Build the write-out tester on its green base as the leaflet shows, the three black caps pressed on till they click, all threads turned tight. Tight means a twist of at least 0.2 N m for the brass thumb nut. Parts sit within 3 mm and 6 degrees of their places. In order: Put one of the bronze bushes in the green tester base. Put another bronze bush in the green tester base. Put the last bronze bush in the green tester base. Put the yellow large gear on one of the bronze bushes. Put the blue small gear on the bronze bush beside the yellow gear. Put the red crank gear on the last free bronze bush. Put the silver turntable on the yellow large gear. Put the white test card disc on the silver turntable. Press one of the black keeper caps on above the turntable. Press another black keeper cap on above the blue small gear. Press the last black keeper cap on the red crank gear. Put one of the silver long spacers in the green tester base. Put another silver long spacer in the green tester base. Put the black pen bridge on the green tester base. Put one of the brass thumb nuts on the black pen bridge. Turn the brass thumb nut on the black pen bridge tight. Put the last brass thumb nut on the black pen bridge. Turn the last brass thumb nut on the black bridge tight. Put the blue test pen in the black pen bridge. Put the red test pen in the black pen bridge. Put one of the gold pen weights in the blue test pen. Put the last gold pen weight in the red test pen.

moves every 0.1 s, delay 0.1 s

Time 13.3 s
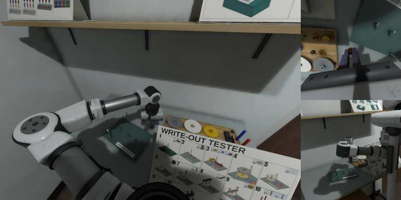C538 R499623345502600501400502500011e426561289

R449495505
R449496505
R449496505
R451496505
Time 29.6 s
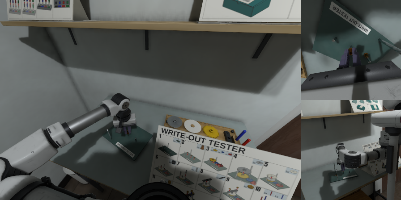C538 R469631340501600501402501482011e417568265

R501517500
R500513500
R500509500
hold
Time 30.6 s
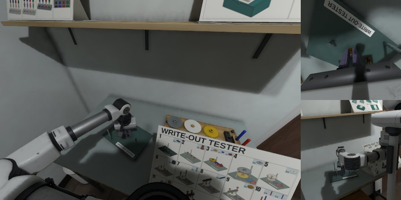C538 R469637340501600501402501482011e416571265

hold
hold
hold
hold
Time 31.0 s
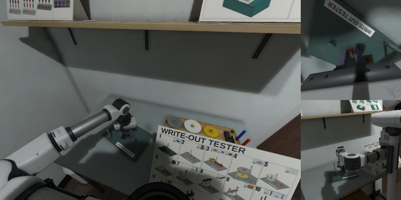C538 R469637340501600501402502482022e416571265

R500495500
R500485500
R502471501
R505459503
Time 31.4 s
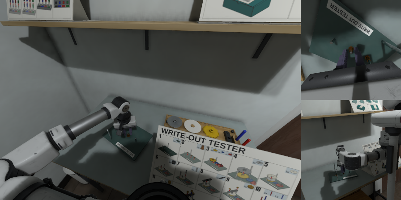C538 R469631340501600501402502482022e417568265

R513455507500500500508
R523459513
R532470518499501501500
R539483522499502501500
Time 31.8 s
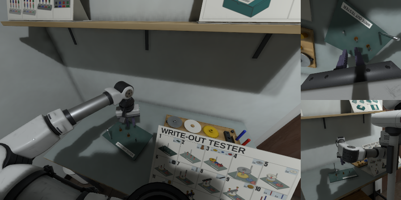C538 R479613345501600501401501483022e421559275

R544494523500502500500
R547501520500502499500
R549504512500502500500
R550504503500502500500
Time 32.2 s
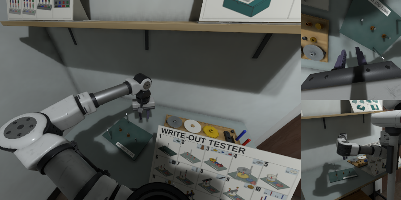C538 R499613353501600500401501486030e430556293

R549504492
R546505481500502500500
R542505473
R538506467500502499500
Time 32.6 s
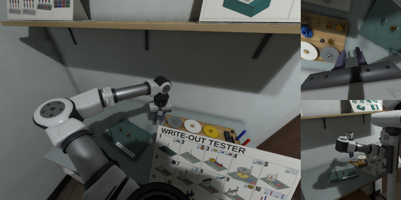C538 R519615346500600500401500488030e438554304

R534509466
R531514469499502500500
R524518475
R516521483
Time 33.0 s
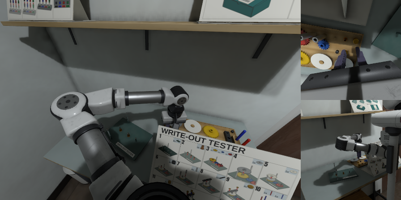C538 R532620333500600499400500491030e444554311

R509520490500500499500
R504515496
R501509499
hold
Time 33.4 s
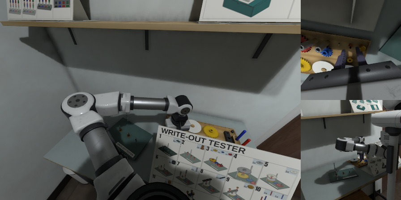C538 R535627330501600499400501491030e446557313

R500501500
hold
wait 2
R501508501
R501516502501500500500
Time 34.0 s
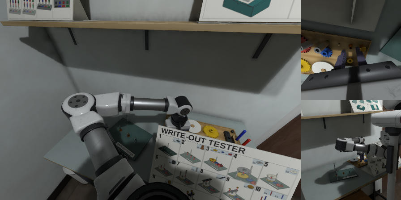C538 R535628330501600499400501491030e446558313

R501519502
R500518501
R500515501
R500510500
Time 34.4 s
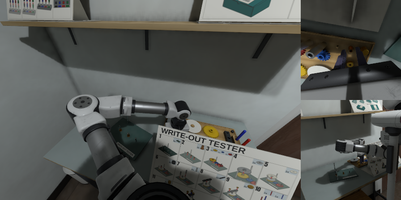C538 R535636331501600500400501491030e447562315

R500505500
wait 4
R500500500500500500470
hold
hold
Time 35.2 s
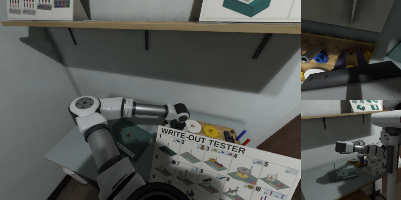C538 R535638331501600500400501491030e447562315

hold
hold
hold
R500495500
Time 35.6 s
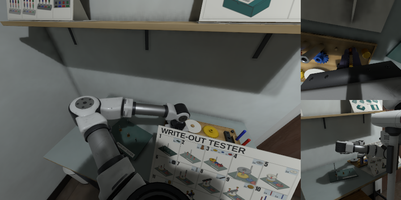C538 R535638331501600500400501491011e447562315

R500486500
R494475503
R485467507
R473470512
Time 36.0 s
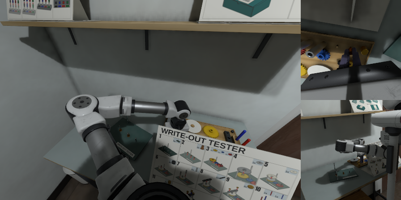C538 R533630332501600500400501491011e444558311

R462481517
R455492517
R451498512
R450500504
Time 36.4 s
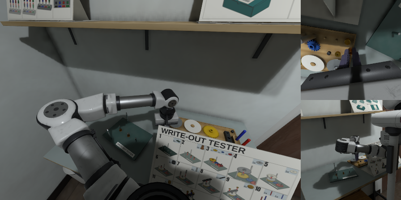C538 R516623338501600500400501491011e432558297

R449500497
R452500492
R456500489
R462501488
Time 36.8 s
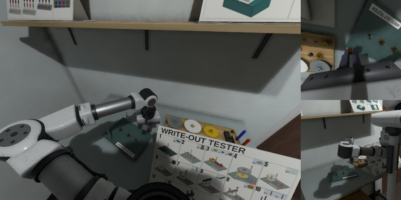C538 R495623337501600501400501491011e422560278

R469500488
R477500490
R485500493
R491500497
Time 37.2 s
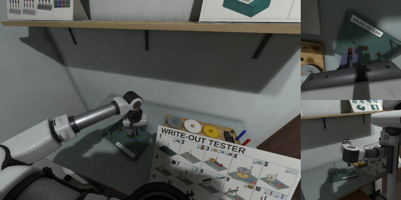C538 R482623332501600501400501491011e418561267

hold
R499500500
hold
hold
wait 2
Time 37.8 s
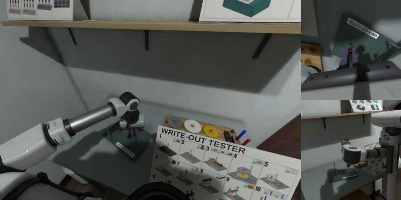C538 R481623332501600501400501491011e418561266

hold
R501507500500500500505
R501514500
R501515500
R500513500
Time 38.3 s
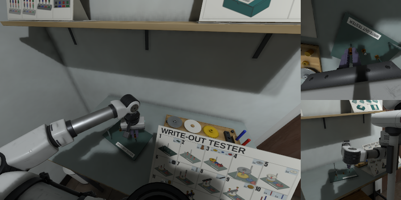C538 R481627332501600501400501491011e418563267

R500513500
R500513500
R500515500
R501516500
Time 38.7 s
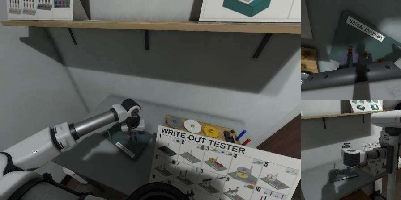C538 R481633332501600501400501491011e417566267

R501513500
R500509500
R500505500
hold
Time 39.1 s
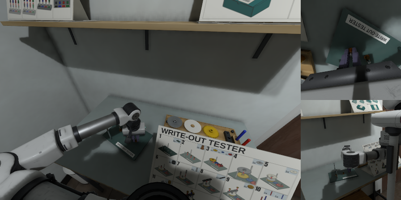C538 R481637332501600501400501491011e417568268

hold
hold
hold
R500501500500500500511
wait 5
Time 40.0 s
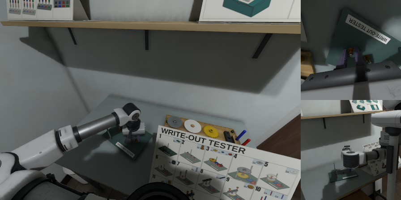C538 R481638332501600501400501491022e417568268

R500494500
R500484500
R502471502
R505459504
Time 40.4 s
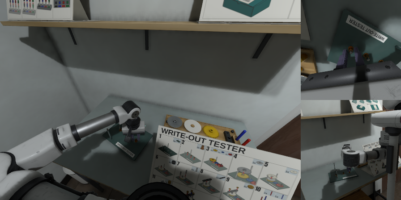C538 R482631332501600501400501491022e418565268

R511455510500500500520
R519458518
R528469526500501500500
R534482531500502500500
